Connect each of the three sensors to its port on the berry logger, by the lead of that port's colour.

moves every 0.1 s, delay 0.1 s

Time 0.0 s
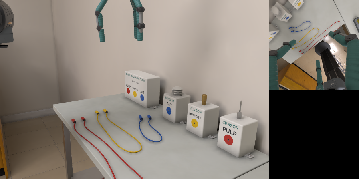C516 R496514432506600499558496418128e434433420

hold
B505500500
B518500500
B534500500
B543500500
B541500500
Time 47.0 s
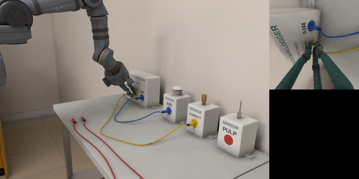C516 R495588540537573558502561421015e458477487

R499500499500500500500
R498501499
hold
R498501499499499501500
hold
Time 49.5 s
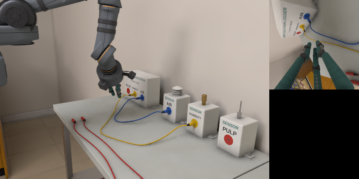C516 R477579505503571570566551445022e477467454

R484501469499482496500
R484502468499482495500
R484503468499482496500
R484503468499482496500
R483504468498483496500
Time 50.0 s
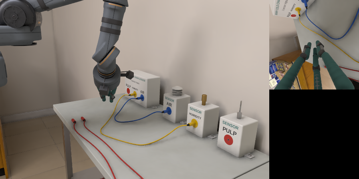C516 R470580489488573568584544468022e484467438

R482505469498483496500
R482506470499482495500
R483507471499482495500
R483509474498483496500
R484512479498484496500
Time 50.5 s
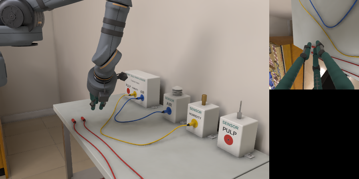C516 R461583472473576560593535497022e487469427

R487513487499487497500
R490512494499491498500
R494509499e506508506
R497505501499499500500
R499502500
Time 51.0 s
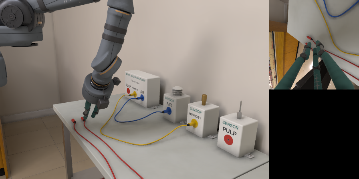C516 R455589467467578553594532513022e490473428

hold
R500500501
hold
hold
hold
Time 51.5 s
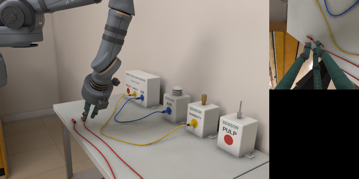C516 R455589467467578553594532513022e490473428

R497501506500500500497
R493503513
R489506520
R487509523
R488512521
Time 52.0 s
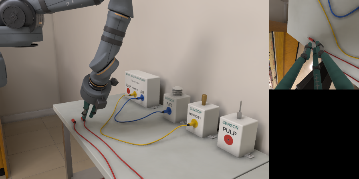C516 R451591475466578553594532513019e488476437

R490514517501501499500
R494513510
R497510505500500500500
R499506502
R500503501
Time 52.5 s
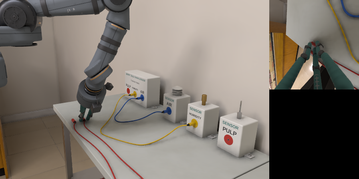C516 R448597480467578554594532513019e488483443

hold
hold
hold
R500503501500500500491
R500503501500500500491
R500503501500500500491
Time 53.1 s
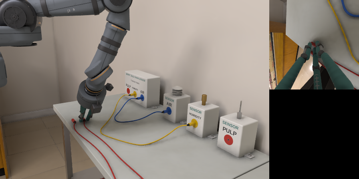C516 R447597480467578554594532513016e488483443

R501502502500500499492
R501502502500500499492
R501502502500500500492
hold
hold
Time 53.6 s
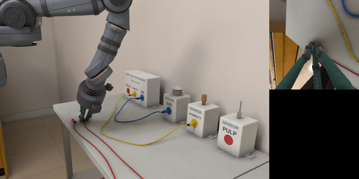C516 R447597480466578553594532513015e488483443

R502493500
R506483497500501499500
R515475488500504499500
R526472479500508499500
R534475473500511500500
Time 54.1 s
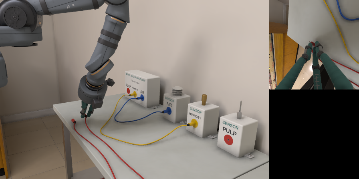C516 R454588475472579555595530506014e487472435

R538481471500512500500
R540487470500512499500
R541490469500512498500
R541492469500512498500
R542494469500513498500
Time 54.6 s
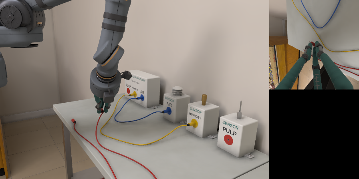C516 R477580459487579560595528484014e486463415

R543496470499513499500
R543497470499514499500
R543498470499514498500
R543499469499514497500
R543500469499515497500
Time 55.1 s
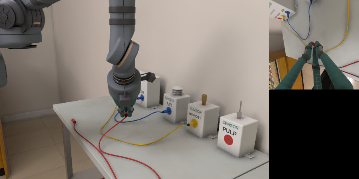C516 R499578445503580560589525462014e486462401

R543501470500516498500
R544502471500516498500
R545503471499517497500
R544504472498517497500
R543505473498518497500
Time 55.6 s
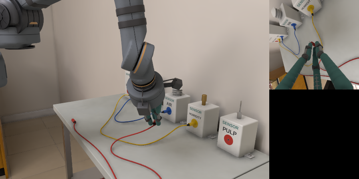C516 R526580428525580555573522435014e487466392

R541506475499518497500
R539506477499518497500
R537506480499518497500
R534506483499518497500
R532507486498518498500
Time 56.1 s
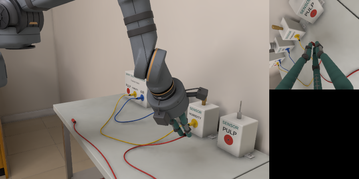C516 R547583416546578542548519414014e489472392

R529507489498519498500
R526507493499518497500
R522507497499516497500
R519505501498512498500
R515504504498508499500
